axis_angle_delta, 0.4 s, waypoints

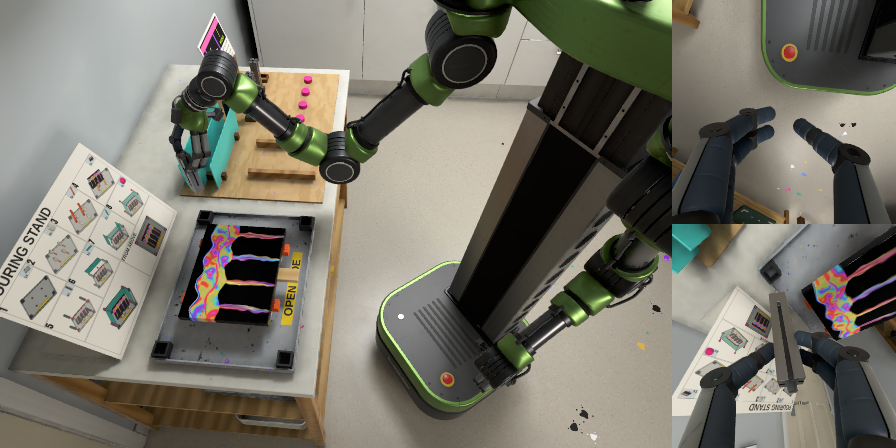R 612 -486 1034, 44 23 -87, -38 92 5, 17, tips 0 -15 144, 12 19 146, -12 19 146. L 147 223 532, 4 0 -100, -100 0 -4, 20, tips 0 19 145, 12 -18 146, -12 -18 146. Base. Camera 652 291 1748, -28 -50 -82, -86 52 -2

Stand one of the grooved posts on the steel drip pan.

right position: 10.3 12.8 -2.1; rotation: 0.01 -0.02 1.00 14.7; gripper: 0.2; thumb: 0.0 2.9 -1.6; index: 0.0 -2.8 -1.3; middle: 0.0 -2.7 -1.2
left position: 0.0 0.0 0.0; rotation: 0.16 -0.99 0.01 0.1; gripper: 2.0; thumb: 0.0 0.0 0.1; index: 0.0 0.0 0.1; middle: 0.0 0.0 0.1
base: 0.0 0.0 0.0
